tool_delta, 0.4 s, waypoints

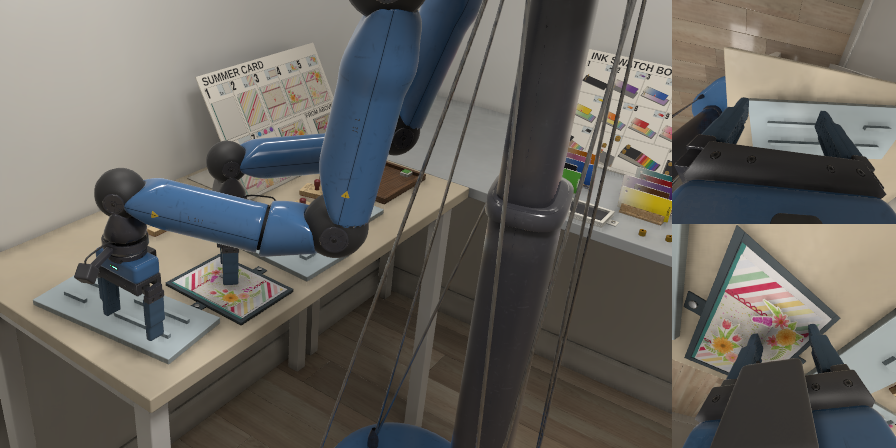R -165 790 1263, 0 100 0, -19 0 98, 67. L -289 738 1015, 0 100 0, -80 0 60, 94. Base. Camera 810, 2 48 88, 100 -5 0

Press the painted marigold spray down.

R500501495500500500507 L500500500 B500500500
